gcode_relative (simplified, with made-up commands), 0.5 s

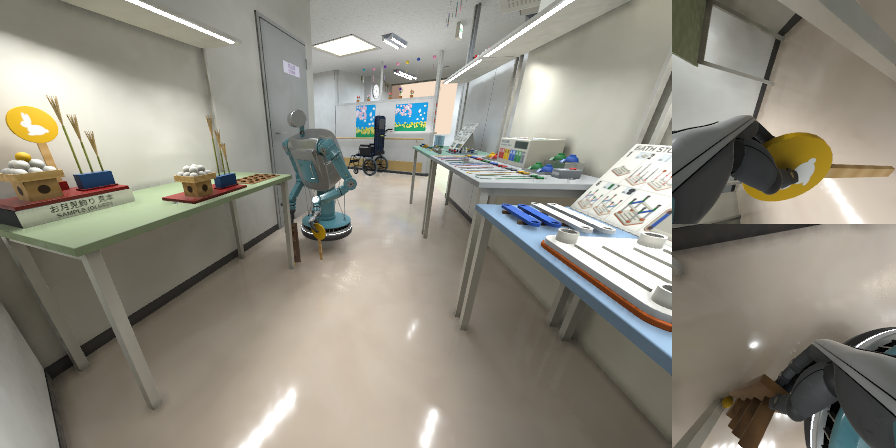R 323 -91 270, 45 66 -61, -34 -50 -80, 7, tips 13 32 124, 20 53 125, 4 55 125. L 372 312 347, -9 46 -88, -99 -16 2, 3, tips 14 -35 124, 19 -53 126, 4 -54 125. Base. Camera 1415 1567 1036, -65 -66 -37, -71 70 -1

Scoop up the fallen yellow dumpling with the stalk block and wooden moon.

T1 G91 G1 X1.4 Y2.0 Z0.3 A0.0 B0.0 C0.0 S0.0
T2 G91 G1 X0.0 Y0.0 Z0.0 A0.0 B0.0 C0.0 S0.0
